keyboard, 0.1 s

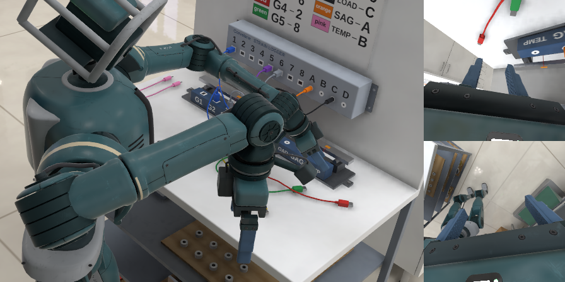R 104 679 749, 0 100 0, 5 0 -100, 110. L 381 971 1365, 62 78 3, -5 0 100, 44. Base. Camera 1090, 5 56 82, 100 -8 0

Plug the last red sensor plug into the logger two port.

L> d15 f8 s13 e3 j1 z6
